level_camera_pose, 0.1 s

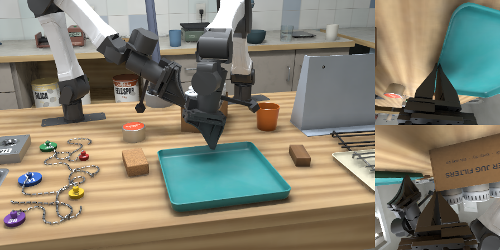R -16 342 996, 87 45 -22, 24 1 97, 2. L 61 401 852, -24 97 -6, 19 -1 -98, 4. Camera 426, 0 38 93, 100 1 0
R496585499587545478524501597002 L515600463476597494519499402004

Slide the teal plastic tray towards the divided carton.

R496585499587545478524501597000 L515600462476597492518497402000
